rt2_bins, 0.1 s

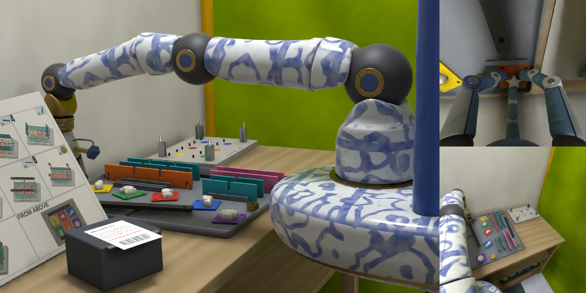R 738 19 825, 8 4 -100, 53 85 8, 28, tips 0 -22 147, 19 11 147, -19 11 147. Base. Camera -257 1192 1286, 45 -86 -24, -89 -45 -4

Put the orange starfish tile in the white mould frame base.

0 128 128 128 128 128 128 219 128 130 128 126 128 128 127 129 128 128 128 128
